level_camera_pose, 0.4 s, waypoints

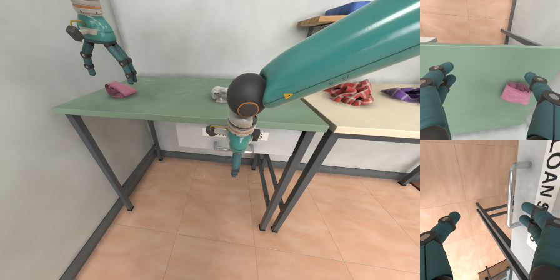R 79 295 331, 6 92 38, 14 -39 91, 100, tips 0 -59 145, 12 58 146, -12 58 147. L -317 91 490, -13 98 16, -98 -15 12, 116, tips 0 67 145, 12 -66 146, -12 -66 147. Base. Head 9 36. Camera 359, 0 58 81, 100 0 0
R520574333506592538514461591100t500500500i500500500m500500500 L421523373487598516402485512116t500500500i500500500m500500500 B500500500 E500500

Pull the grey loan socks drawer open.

R521584338506592539514461591100t500499500m500501500 L421523372487598516402485512116 B500499500
